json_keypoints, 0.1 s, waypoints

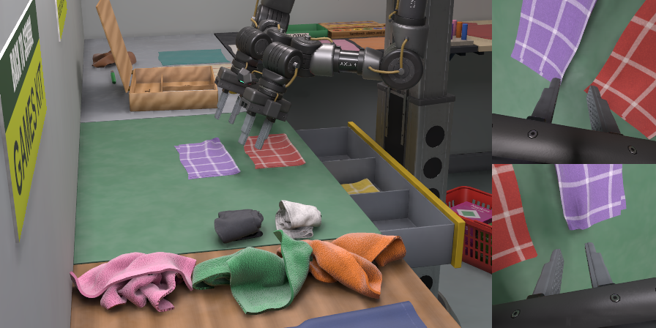R 411 -95 866, 38 -6 -92, 91 -15 38, 30. L 427 121 863, 39 -2 -92, -92 -7 -39, 37. Base. Camera 1090 1719 1437, -35 -87 -34, -92 38 -1
{"right": {"points": [366.0, -87.5, 976.7, 388.6, -90.9, 856.3, 434.2, -98.4, 875.5]}, "left": {"points": [380.1, 123.3, 973.5, 401.1, 119.5, 852.0, 453.1, 123.4, 874.1]}, "base": [0.0, 0.0, 0.000]}

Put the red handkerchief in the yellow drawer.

{"right": {"points": [364.8, -118.9, 984.1, 380.9, -120.6, 862.6, 427.4, -128.6, 879.1]}, "left": {"points": [371.1, 105.4, 979.5, 385.9, 100.3, 857.0, 439.3, 114.3, 876.9]}}
